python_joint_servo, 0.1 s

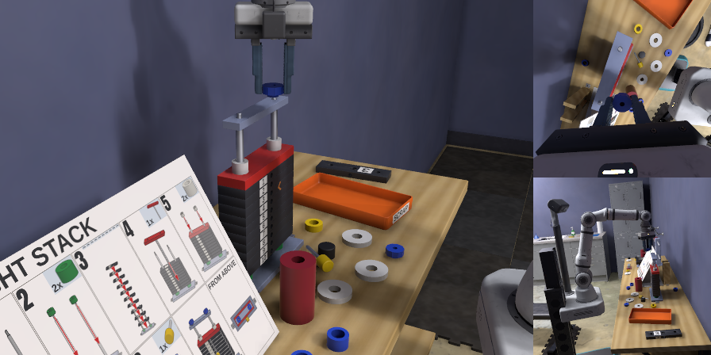R joints 7 7 91 0 82 -110, 518 -58 1163, 1 0 -100, -98 -21 0, 32. Torso joints 439. Camera 347 801 1378, 19 -90 -39, -98 -21 0
arm.servo_j([0.125, 0.129, 1.584, -0.002, 1.424, -1.912])
arm.gripper.move(0.032)
torso.move(0.439)

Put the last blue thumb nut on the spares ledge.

arm.servo_j([0.170, 0.065, 1.720, -0.012, 1.351, -1.777])
arm.gripper.move(0.000)
